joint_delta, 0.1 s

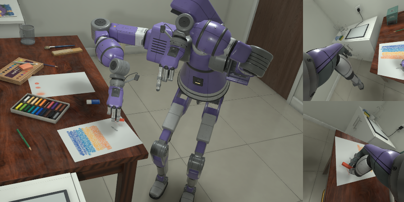R joints -44 94 67 137 55 -51 43, 436 -256 32, 0 -2 -100, 95 33 0, 5, tips 15 34 125, 24 54 126, 6 55 126, -10 41 58. L joints 153 14 -79 101 -98 101 -94, 481 -57 303, 0 0 -100, -100 0 0, 72, tips 15 12 123, 16 -105 124, 6 -44 74, -10 -40 66. Torso joints 267. Camera 1600 241 941, -81 -24 -53, -36 92 13

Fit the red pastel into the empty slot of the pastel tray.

R522495512506535479483495t501509497i499496498m499496498r500502499 L500500500500500500500499t500500500i500500500m500501500r500500500
